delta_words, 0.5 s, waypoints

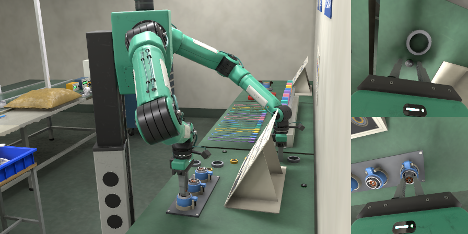R 1 605 1260, -1 100 1, -33 0 -95, 22. L 456 672 1680, 0 100 0, -22 0 -97, 41. Base. Camera 684, -1 26 97, 100 5 0

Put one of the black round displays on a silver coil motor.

R right 1 down 13 tipaway 0 close 22 L down 1 tipnear 1 close 1 B500500500
